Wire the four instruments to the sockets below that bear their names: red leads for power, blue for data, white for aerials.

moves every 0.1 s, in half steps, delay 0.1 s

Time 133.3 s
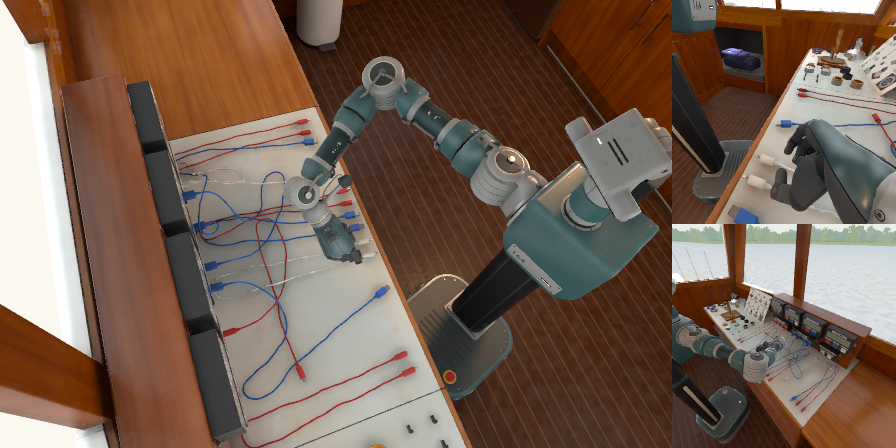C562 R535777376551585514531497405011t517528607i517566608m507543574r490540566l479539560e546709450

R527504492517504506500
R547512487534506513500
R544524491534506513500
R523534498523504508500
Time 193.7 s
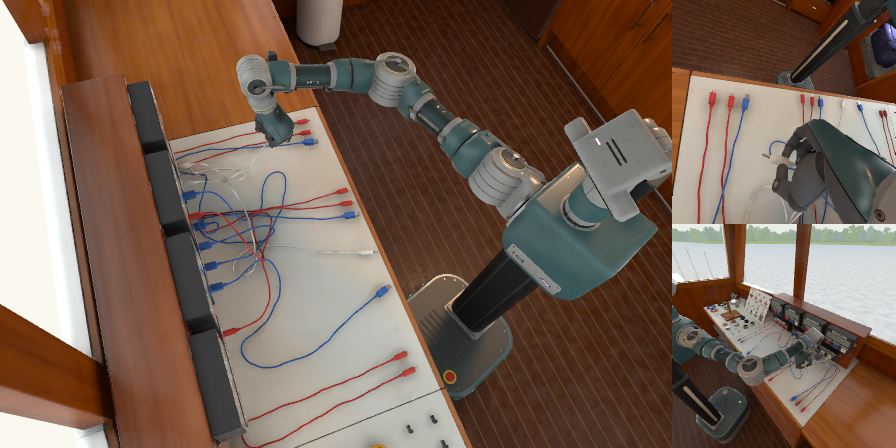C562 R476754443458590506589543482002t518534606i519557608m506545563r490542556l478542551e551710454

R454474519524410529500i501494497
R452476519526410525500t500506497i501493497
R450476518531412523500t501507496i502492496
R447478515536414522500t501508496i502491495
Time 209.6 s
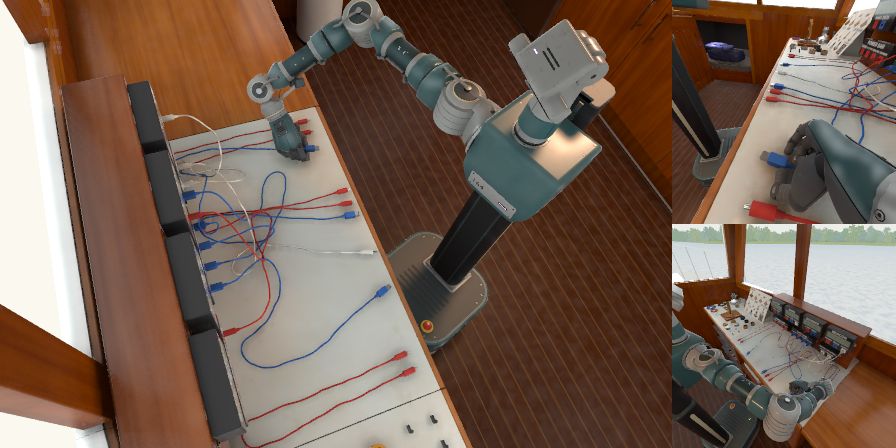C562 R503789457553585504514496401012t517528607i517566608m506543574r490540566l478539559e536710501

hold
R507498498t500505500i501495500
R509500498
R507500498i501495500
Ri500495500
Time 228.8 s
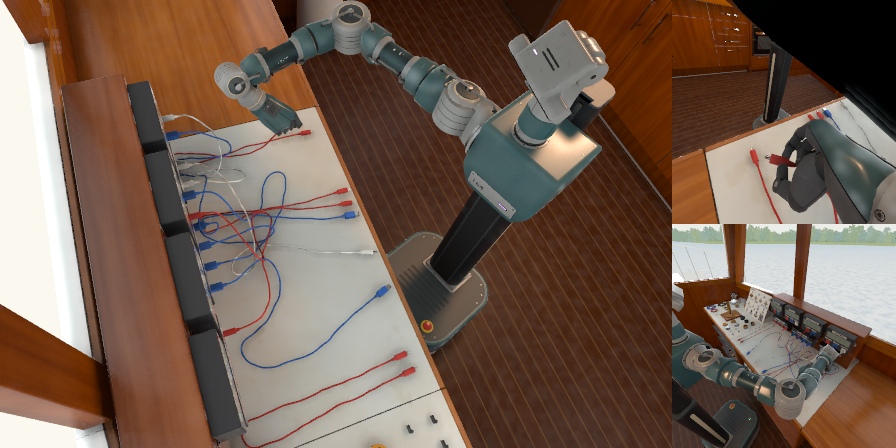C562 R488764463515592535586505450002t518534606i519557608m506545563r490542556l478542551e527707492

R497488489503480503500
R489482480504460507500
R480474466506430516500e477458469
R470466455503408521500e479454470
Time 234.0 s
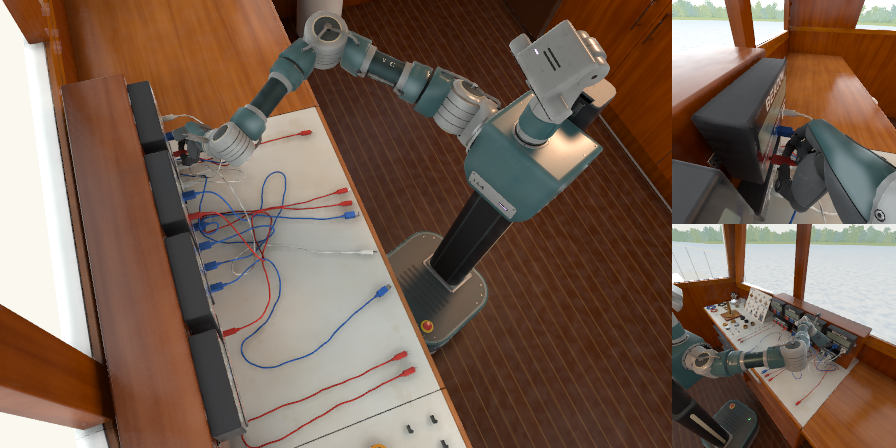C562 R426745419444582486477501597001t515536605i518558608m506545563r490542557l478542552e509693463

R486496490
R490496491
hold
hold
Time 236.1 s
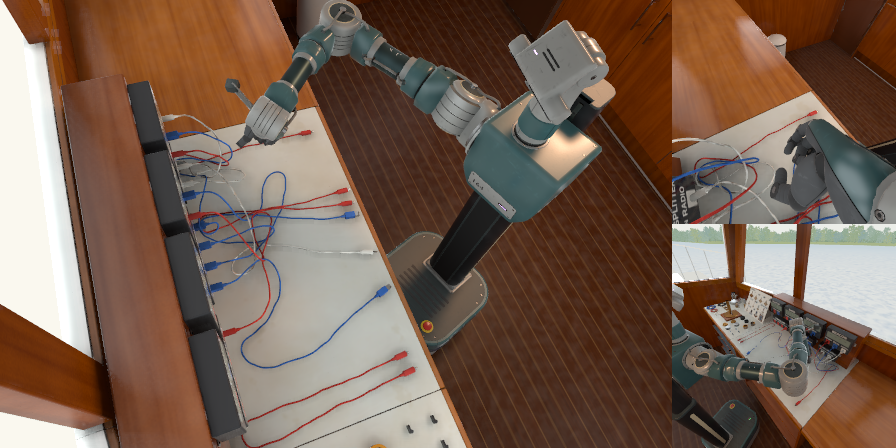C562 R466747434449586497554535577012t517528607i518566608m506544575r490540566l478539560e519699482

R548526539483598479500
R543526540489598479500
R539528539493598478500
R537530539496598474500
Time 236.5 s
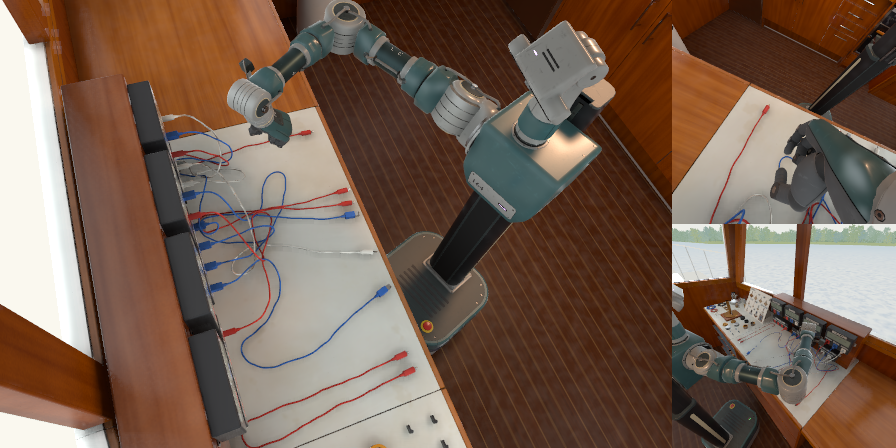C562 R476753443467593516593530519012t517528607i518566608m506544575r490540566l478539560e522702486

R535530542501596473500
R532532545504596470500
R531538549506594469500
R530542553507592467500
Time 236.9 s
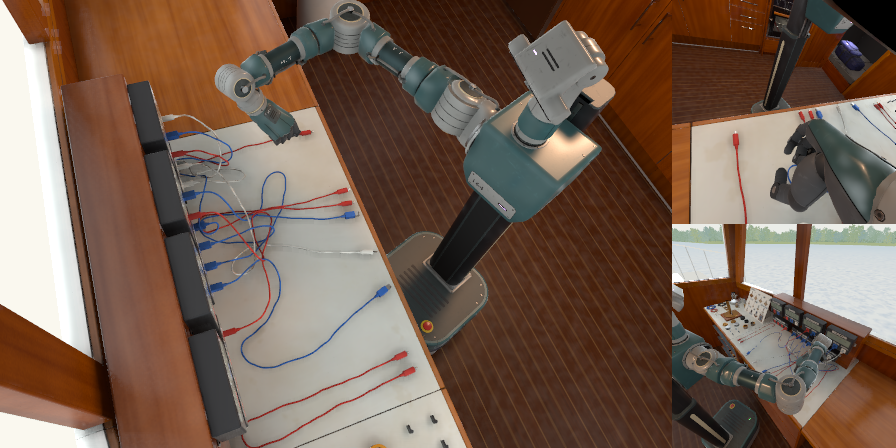C562 R484759452502596527588512453012t517528607i518566608m506544575r490540566l478539560e526706491

R528548559509588465500
R525552562509580465500
R517552560505558472500
R511546552503536482500
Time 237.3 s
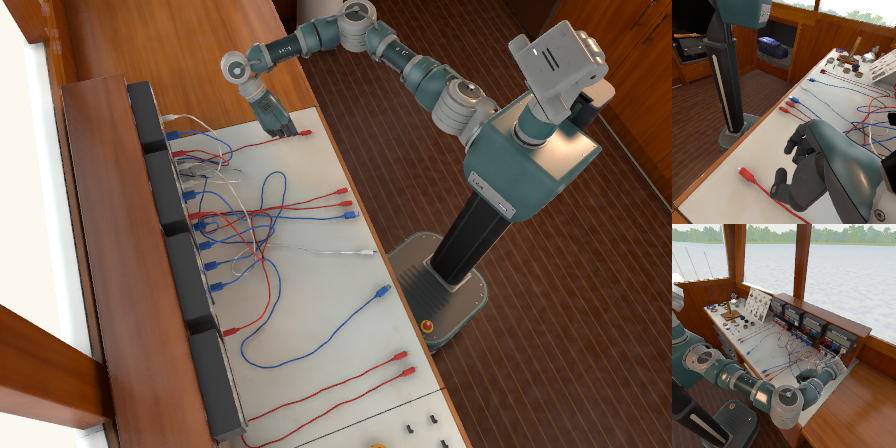C562 R491769464542589519544498410012t517528607i518566608m506544575r490540566l478539560e532709497

R504536538502518492500
R502524523
R501512511
R503504505
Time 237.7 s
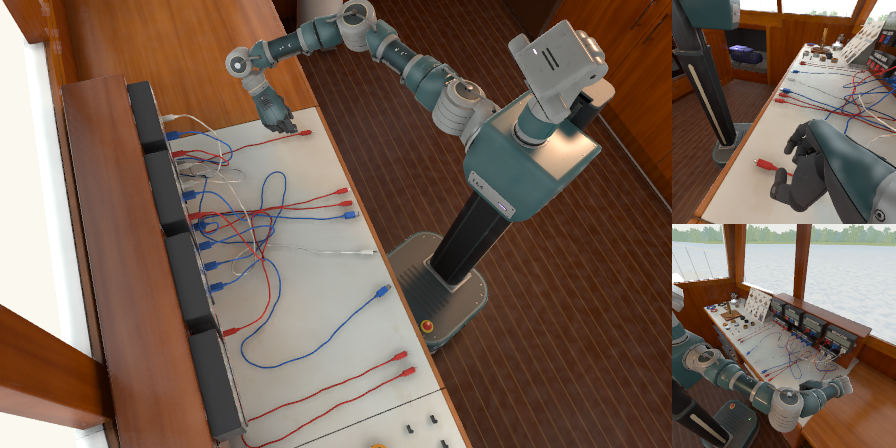C562 R492777472552585512527496404012t517528607i518566608m506544575r490540566l478539560e532710497

hold
hold
hold
R528508497500502500500
R549520494500504500500
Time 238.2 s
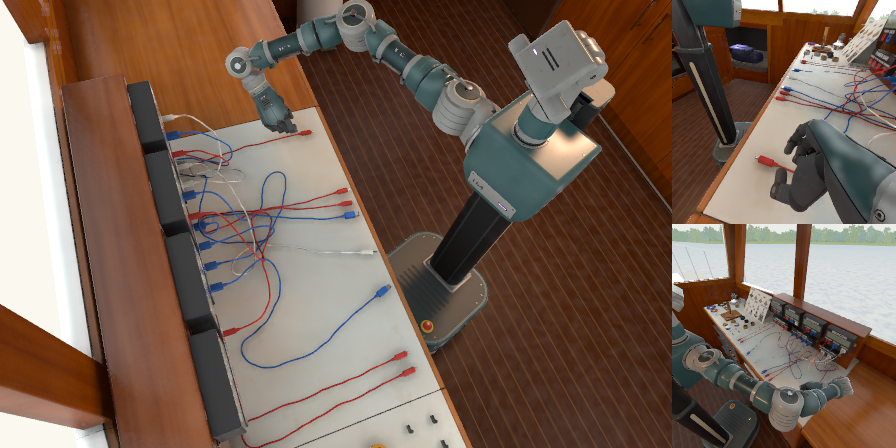C562 R492778473551585512528497404012t517528607i518566608m506544575r490540566l478539560e532710497

R548532500
R527536501498502499500
R510536501
R502530499500502500500
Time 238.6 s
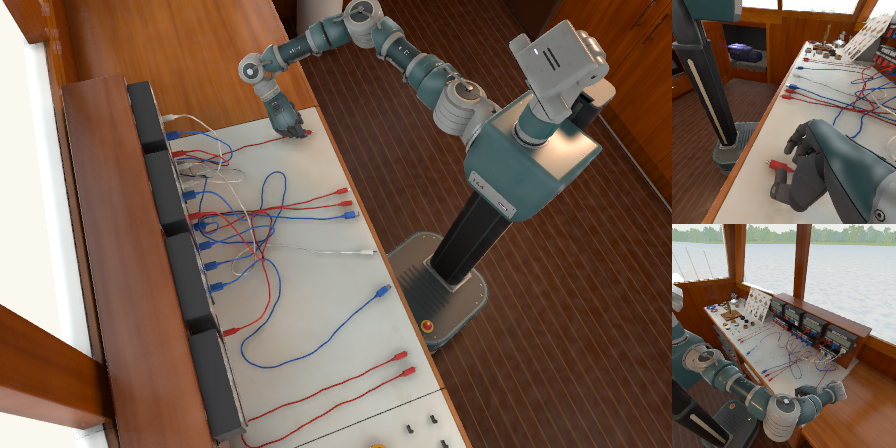C562 R500784472552585511526496403012t517528607i518566608m506544575r490540566l478539560e536710501

R502522499
R504516499500500500500
R502508499
R502502499
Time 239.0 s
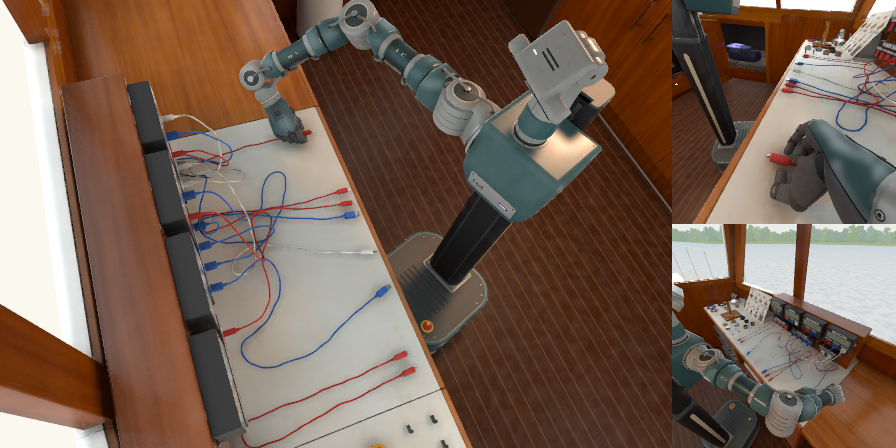C562 R500789472552585510525496403012t517528607i518566608m506544575r490540566l478539560e534710499

hold
hold
hold
R503500497t500505500i501495500
hold
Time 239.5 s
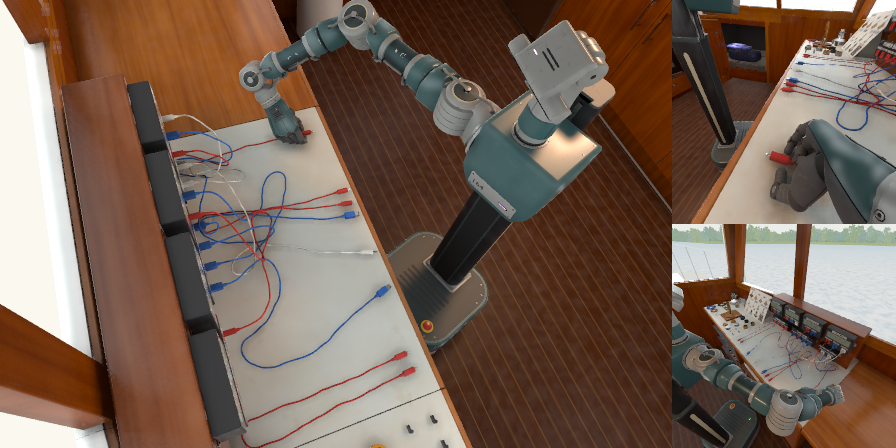C562 R500789472552585510525496403011t518528606i518566608m506544575r490540566l478539560e534710499

Ri500495500
Ri500495500
R503498497i500495500
Rt499502500i500499500
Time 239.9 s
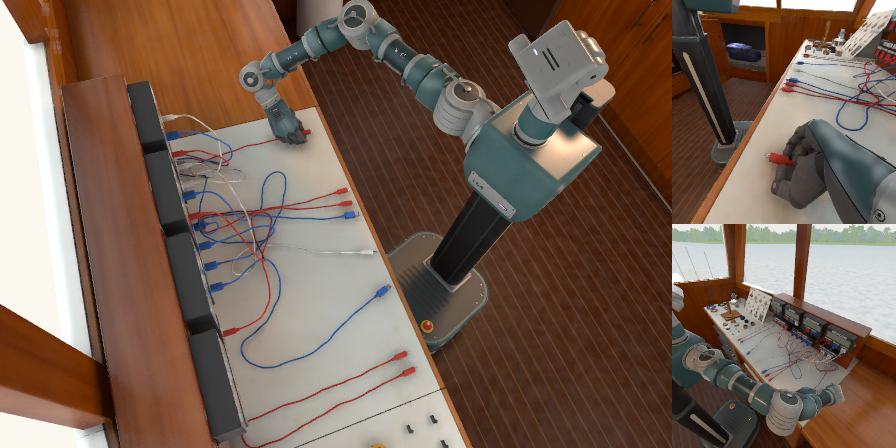C562 R500789472552585510525496403004t518533606i518560608m506544575r490540566l478539560e533710499

Rt500501499i501497498m500500499
R504494499t500506497i501492496m500500497r500501498l501500498
R504486499t500510495i502488494r500500497
R502476499t500507496i501492496m500500497l501500497
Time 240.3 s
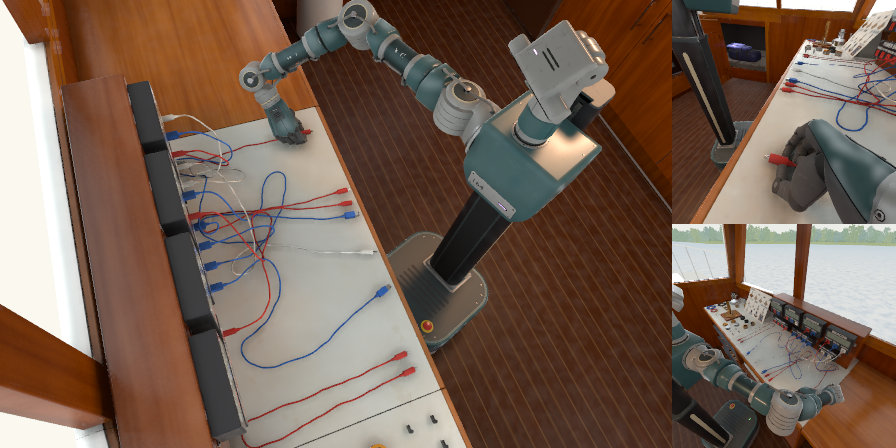C562 R500789472552585510525496403003t518533606i518558608m506544573r490540566l478539559e534710499

R498462493t500504498i501495498m500500497r500500497
R494448484500496500500m500500497r500500497l501500498
R493434455498476506500m500500497r500500497l501500498
R492426426496452509500t500505498m500500497r500500497l500500498
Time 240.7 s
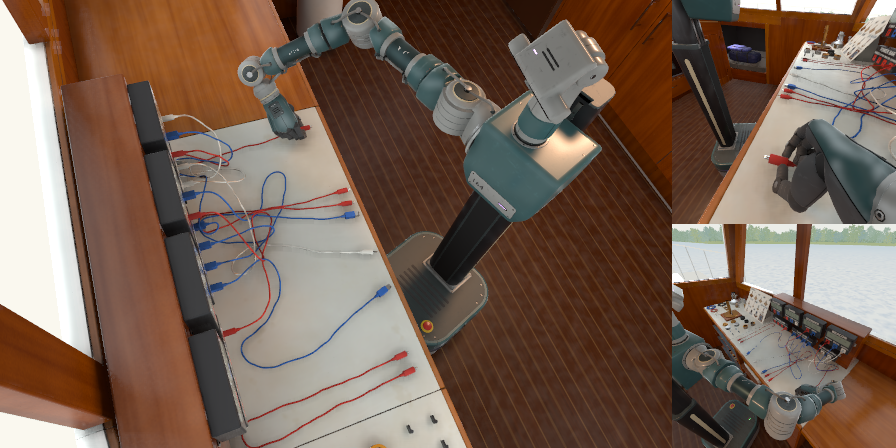C562 R499782470552585511526496404002t518534606i518557608m507544570r490540562l479539556e536710500

R494432412496428509500m500500497l500500498
R498448413498416506500m500500497r500501497l500500498
R499462415504410501500m500500497l500501498
R502470420508408500500m500500497l500501498
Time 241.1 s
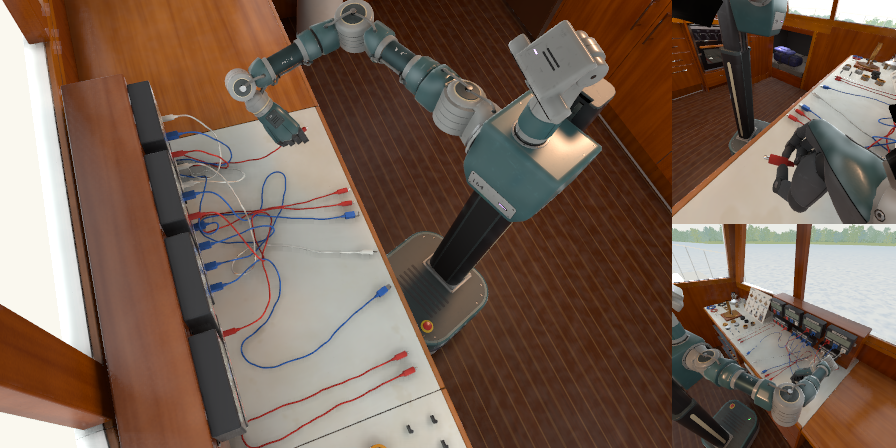C562 R497769455537588529566497425002t517534606i519557608m507544566r491540559l479540554e528708494

R504474422508406502500m500501498r499501499
R506476423503406505500r499501499l500501499
R505478425500406508500t501505497e455446418
R505478427499406510500r500501499l500501499e464446423
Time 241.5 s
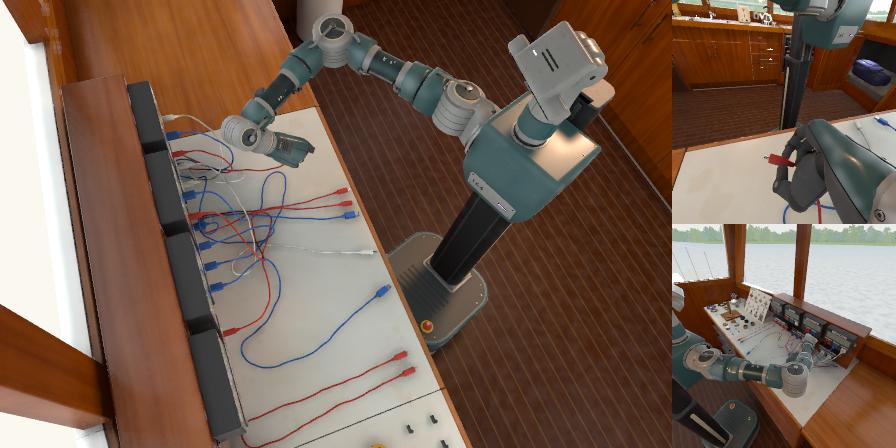C562 R496764440508587549598501482002t517534607i519557608m507545563r490541557l479541552e515705477

R505482427498406508500t501506497i501493497r500501499e471464428
R503486426497406505500t500507497i501492496e477474436
R501488424497406505500t500508496i502491495e482476442
R502488422495406505500t500509495i502490494r500501500e487478447
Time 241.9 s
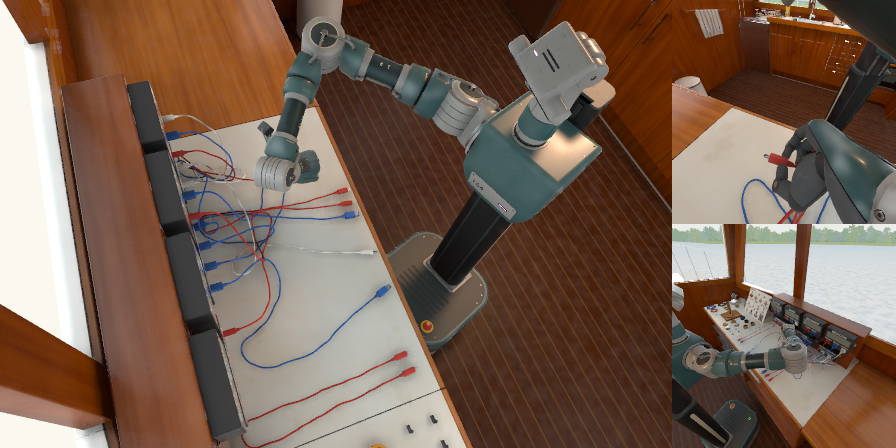C562 R494760424471587541587507548002t518534606i518557608m507545563r490542556l478542551e509696462

R501488418496408501500t500508496i502492495e490472450
R499490417499408498500t500505497i501495497m500500499e495462449
R496494412502410494500t500504498e497466441
R496496406505412495500t500505498e496476443
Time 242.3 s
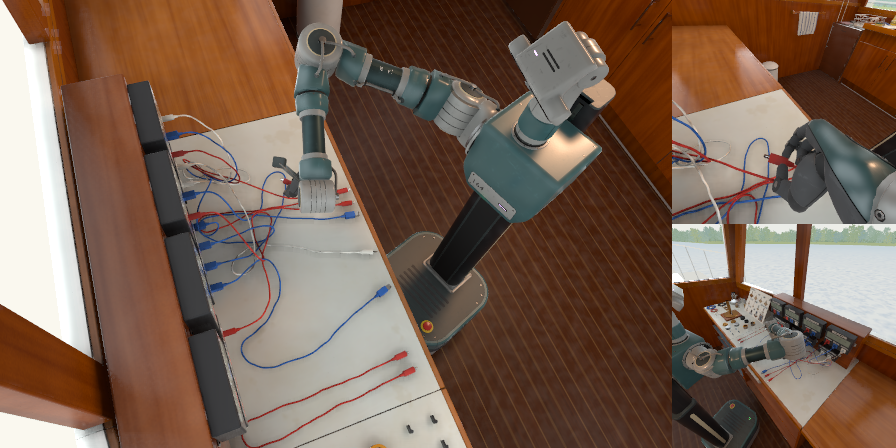C562 R493758407452587511539510592002t518534606i519557608m507545563r490543556l478542551e506689451

R492500397508418500500t500504498e496482435
R489504392511426505500
R484508388508444508500t501506497i501493496m500500501
R483512392504464507500t500507496i501492496
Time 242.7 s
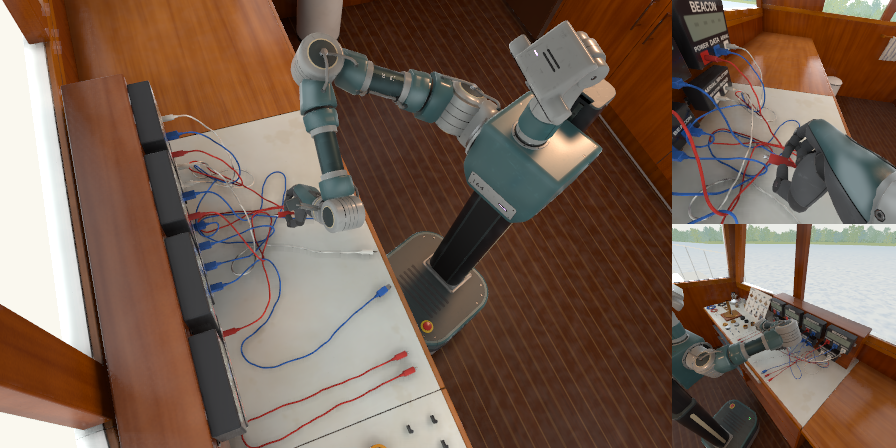C562 R490758385453587488481504598002t518534606i519557608m507545562r490543556l478542551e506685436

R487512424501482504500t501508496i502491495
R494508461t501509495i502490495
R499502489t501510495i502489494
R501498498t501507496i501493496
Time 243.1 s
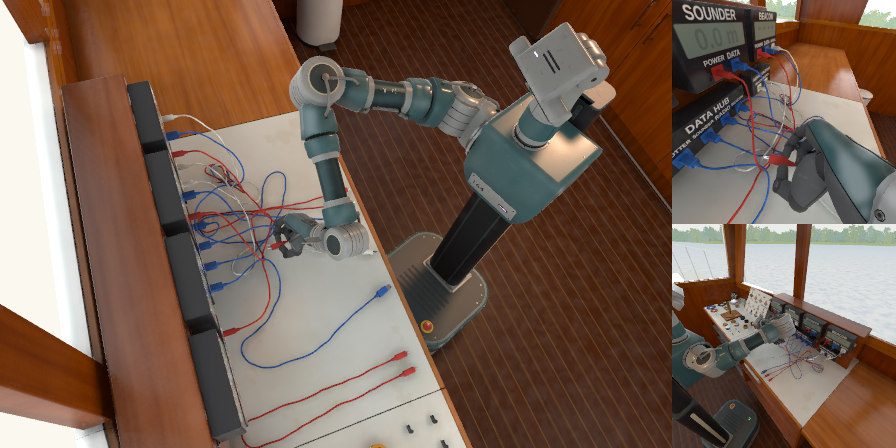C562 R487761369452586482464500593002t518534606i520557608m507545563r490543556l478542551e506686424

Rt500504498i500495498m500500499
hold
hold
Rt501504498i501495497
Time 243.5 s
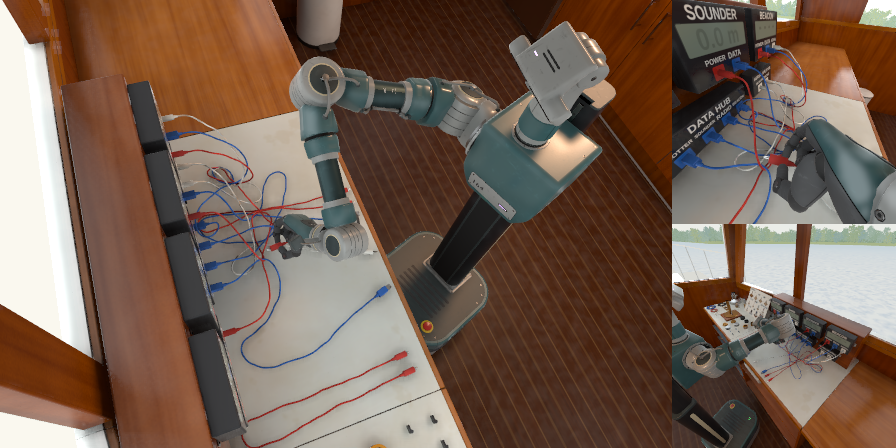C562 R486761368452586481465501594002t517534606i519557608m507545562r490543556l478542551e506686423

hold
hold
B501502500
B504510500
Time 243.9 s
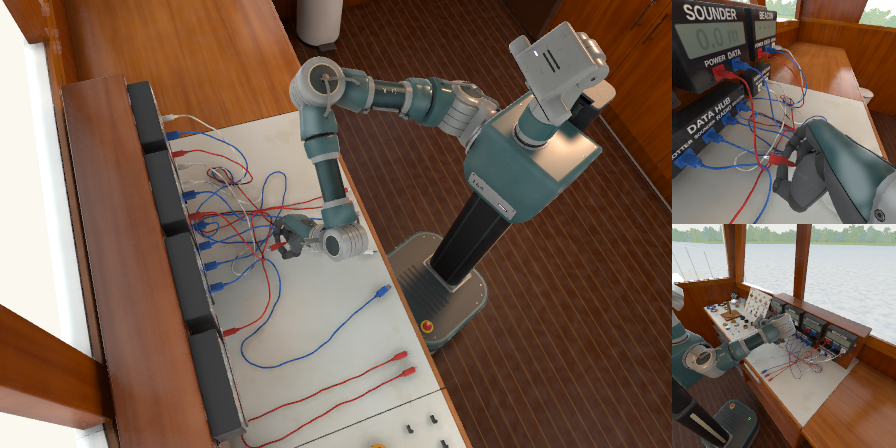C562 R486761368452586481465501594002t518534607i519557608m507545562r490543556l478542551e506686423

B508522499
B514537499
B518549499
B522556499
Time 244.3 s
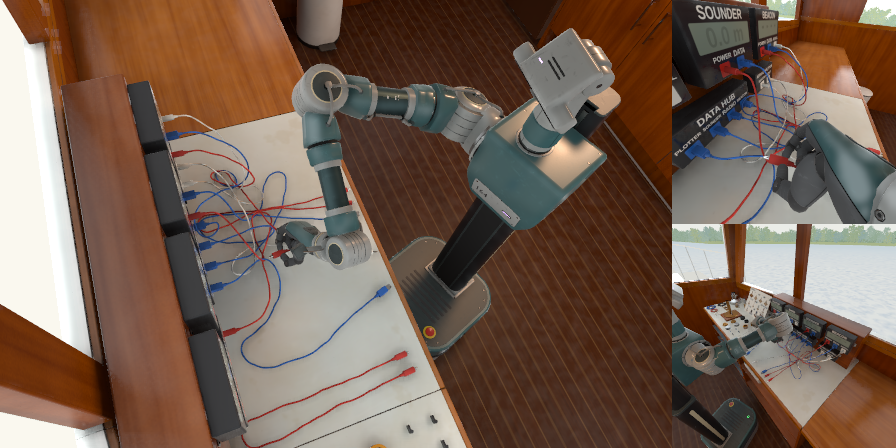C562 R489761362452586481465501594002t518534607i519557608m507545562r490543556l478542551e509686415

B523559498
B523558498
B520553498
B517544499
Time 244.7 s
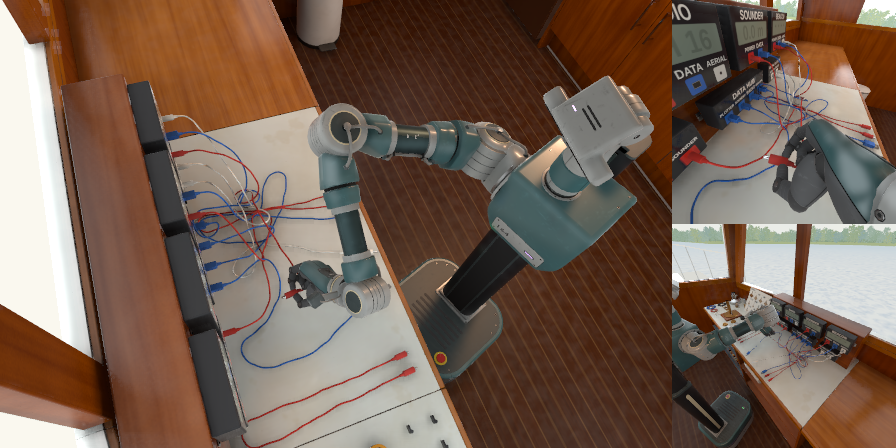C562 R497761337452586482465500594002t518534607i519557608m507545562r490543556l478542551e517686392

B512532499
B507518499
hold
hold
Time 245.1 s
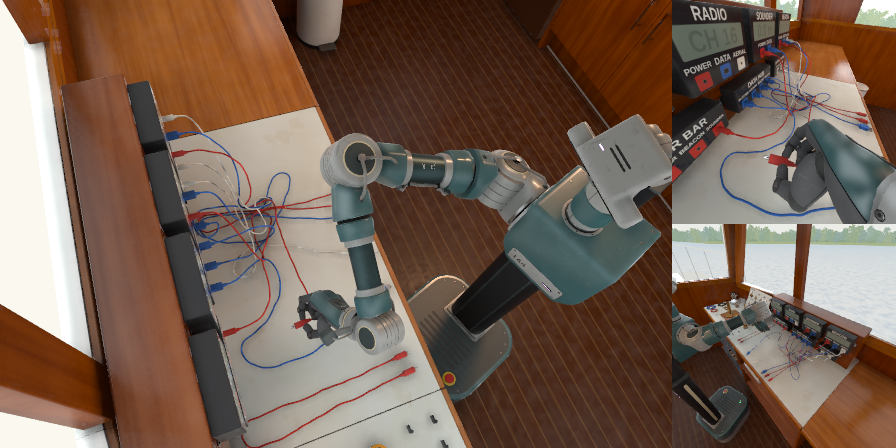C562 R502760322452586482466500594002t518534607i519557608m507545562r490543556l478542551e522686378

hold
hold
hold
hold
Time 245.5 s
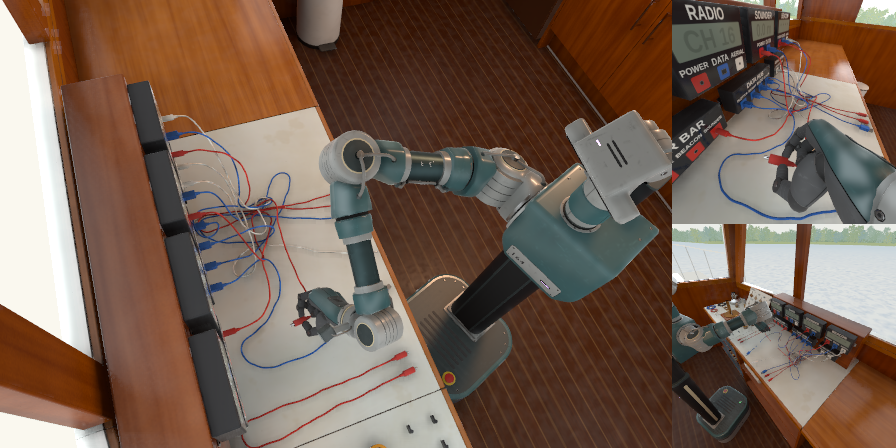C562 R502761324452586482466501594002t518534607i519557608m507545562r490543556l478542551e522686379

hold
hold
hold
R482510489
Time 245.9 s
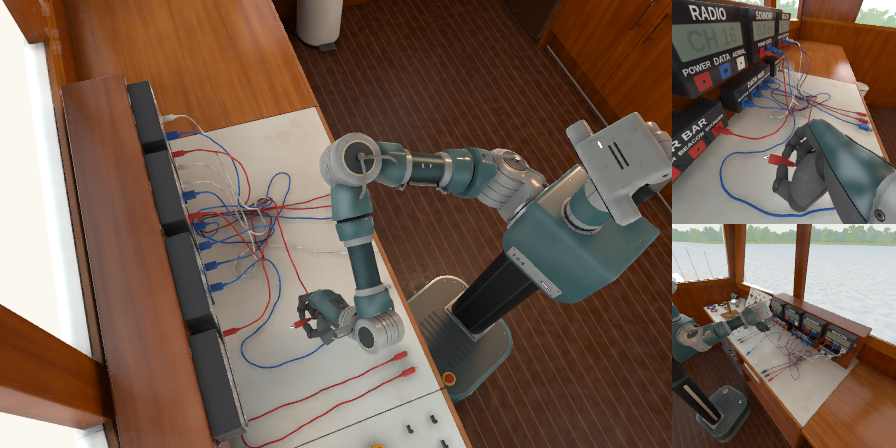C562 R502761323452586482466501594002t518534607i519557608m507545562r490543556l478542551e522686378

R458524477
R425542461
R403554451t501505497i501494497m500500501
R406550454t501506497i501493497
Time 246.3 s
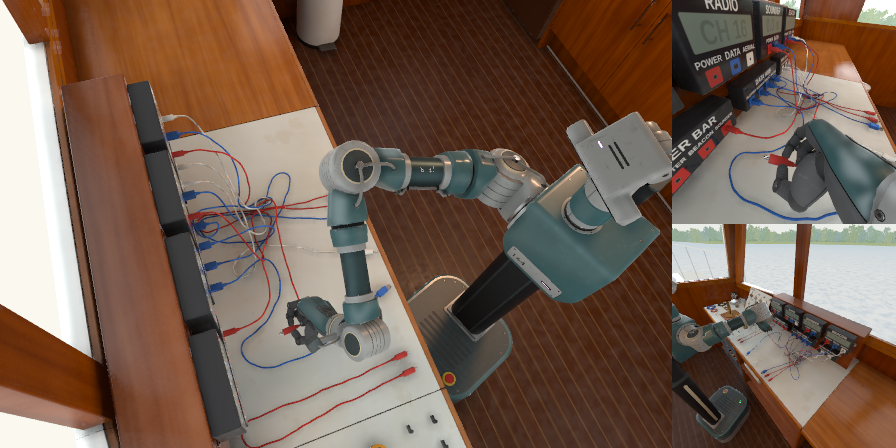C562 R493765319452586482466500594002t518534607i519557608m507545562r490543556l478542551e522689374

R426538465t501507496i501492496
R452522478t501508495i502491495
R468512486t501509495
R485504492t501508496
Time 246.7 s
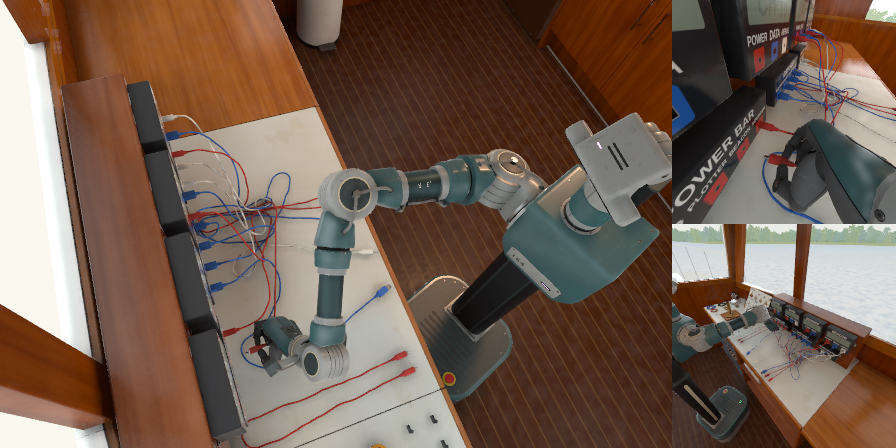C562 R477774312452586482466500594002t518534606i518557608m507545563r490543556l478542551e522697366

R495500495t500505497i500495497m500500499
R500500498t500504498
Ri500495498
hold
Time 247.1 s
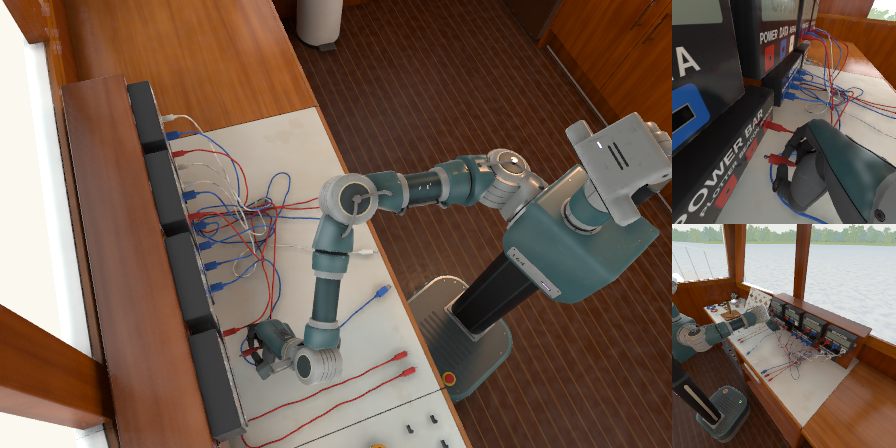C562 R474775310452586482466501594002t518534606i518557608m507545562r490543556l478542551e523698365

hold
hold
hold
hold
R491492494499510504500
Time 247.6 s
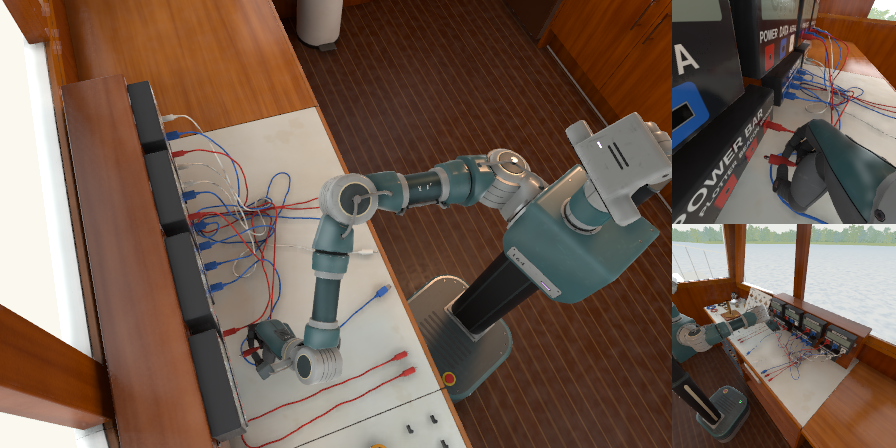C562 R474775311452586482466500594002t518534606i518557608m507545562r490543556l478542551e523698365

R482490489498518508500
R483492487499514506500
R487496493
R492496498
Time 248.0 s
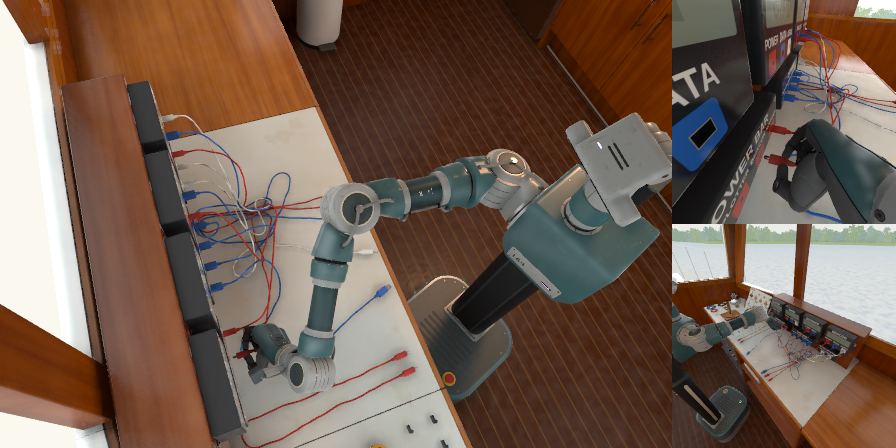C562 R470773309448584485474500596002t518534606i518557608m507545562r490543556l478542551e524699361

R494498499500500502500
R497500497
R497500497
hold
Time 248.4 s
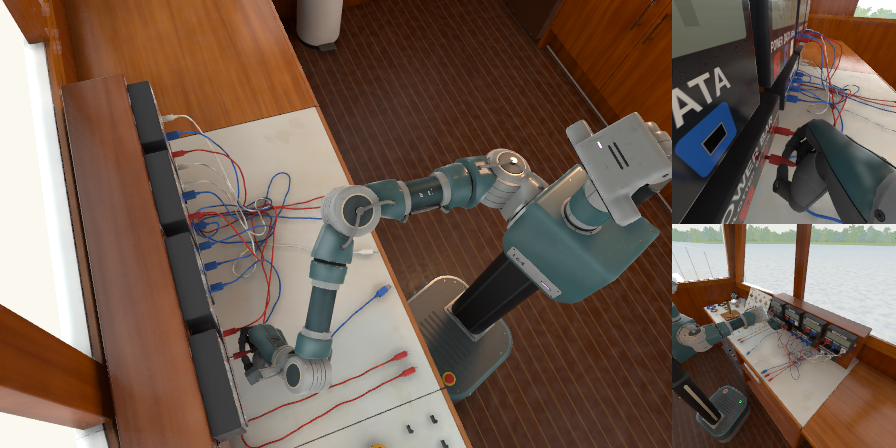C562 R469773308447583485474500596002t517534606i518557608m507545562r490543556l478542551e524700360

Ri501494497m500500501
Rt501506497i501493496
Ri502492495
Rt502508496i502491495
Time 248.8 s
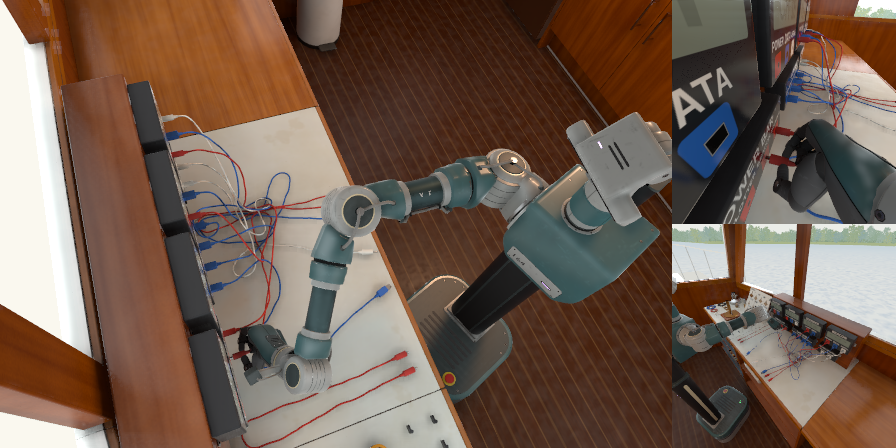C562 R469773308447583485474500596002t517534606i518557608m507545563r490543556l478542551e524700360

Rt502509496i502490495
Rt502513493i502486492
R497494495500502500500t504523485i505478484m500500501r500499501l500500501
R494492492500504500500t505531476i506472475r500500501
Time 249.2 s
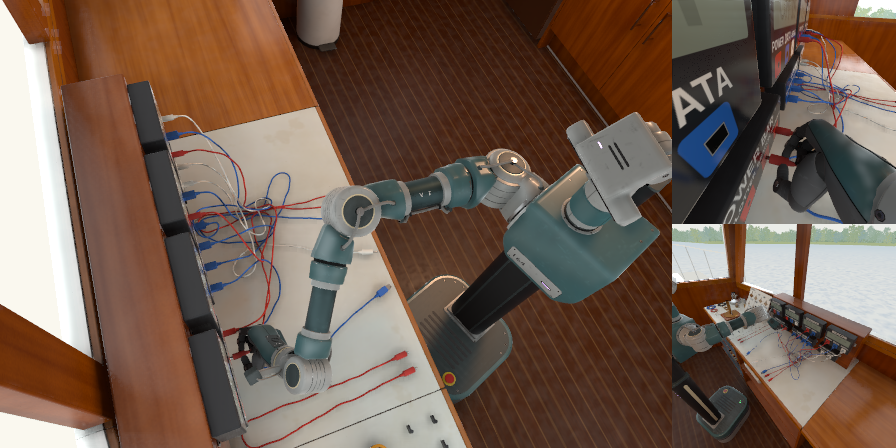C562 R468773308447583485474500596002t517534606i520557608m507545563r490543556l478542551e524700360

R490492489498506501500i506472474
R488494491497506503500t506531475i507471474m500500499r500501499
R485496492499506506500t507530476i508470473l500500499
R485496494499506504500i508469473
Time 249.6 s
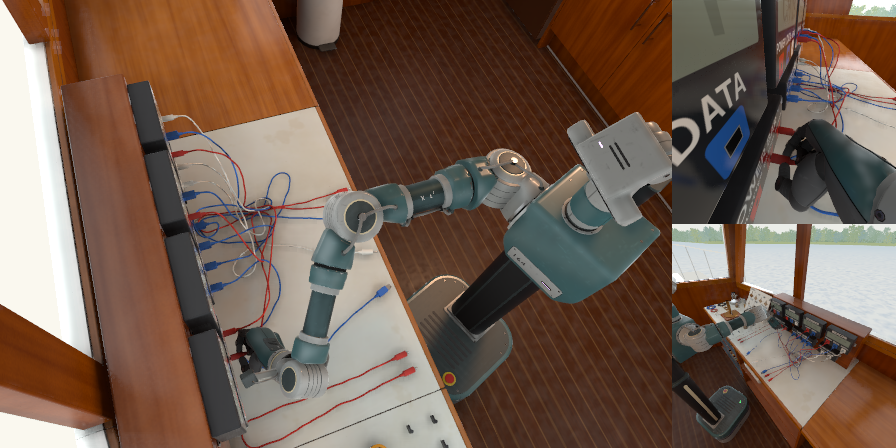C562 R467773307446583487477501597000t516537606i518559608m507545563r490543557l478542552e525701358

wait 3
Rt508527478i509467472
hold
hold
R498496501t504516491i504480489
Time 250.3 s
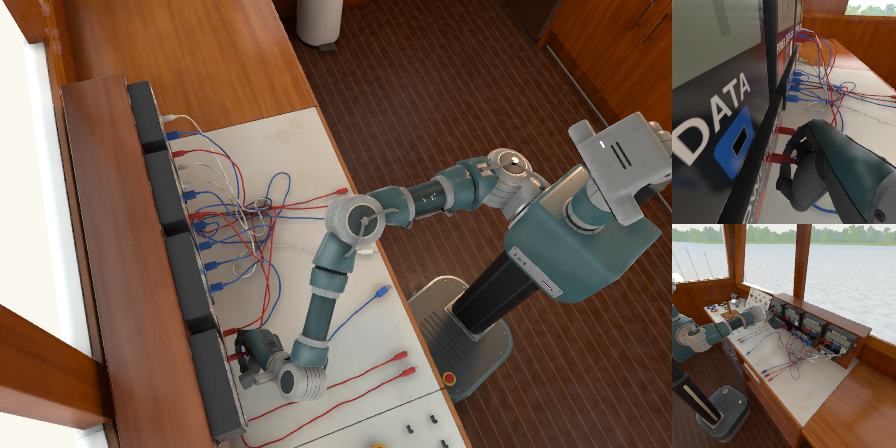C562 R467773307445582488479501598000t515538605i518560608m507545563r490543556l478542551e525702356

R505498505502500500500t500501500i500499500
R505498505t500499500i500501500
R507496506t500499499i500502500
R517488506t500499499i500502500
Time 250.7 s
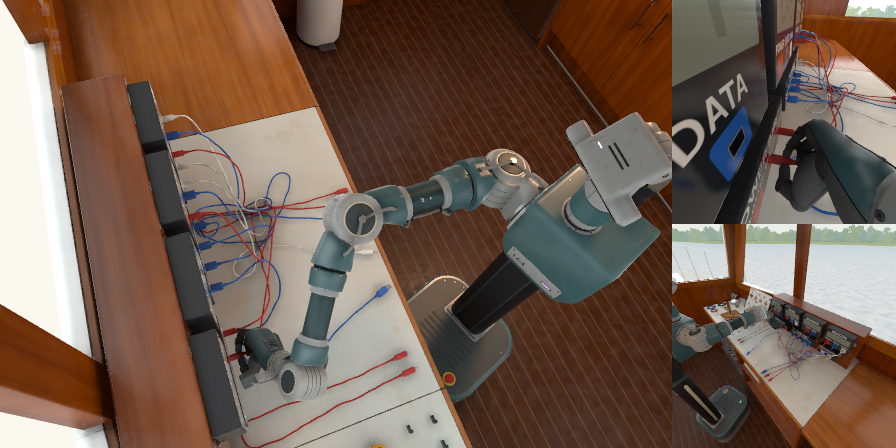C562 R467773307445582488479500598002t515536606i518561608m507545563r490543556l478542551e525701357

R533474508t500498499i500503500
R565456510t501492501i499506499m500499504r500498503l501499503
R595446509494504500500t501493501i499504499m500499506r500499503
R616448504476518496500t502496501m500500507r500498507l501498506e496460532
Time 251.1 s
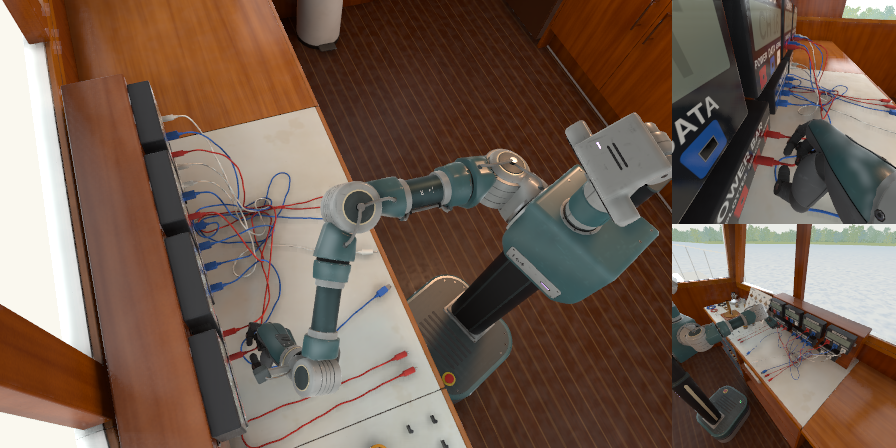C562 R476767309445582488479500598009t515531606i518565608m507544565r490542557l478541552e524697360

R625458502459536492500m500500506r500499504l500499504e496470534
R620472499448554487500m500500505
R608484496442568484500m500499504r500500502l500500502
R595492493443578480500
